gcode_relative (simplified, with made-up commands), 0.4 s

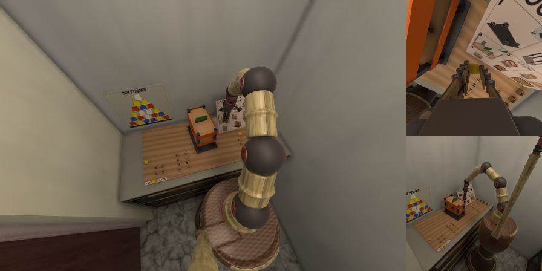R 657 -190 208, 0 0 -100, 59 -81 0, 25. Base. Camera 47 170 1054, 51 -14 -85, -26 -96 0

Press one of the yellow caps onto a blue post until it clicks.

G91 G1 X46.2 Y52.1 Z57.8 A0.1 B0.0 C-10.6 S0.0
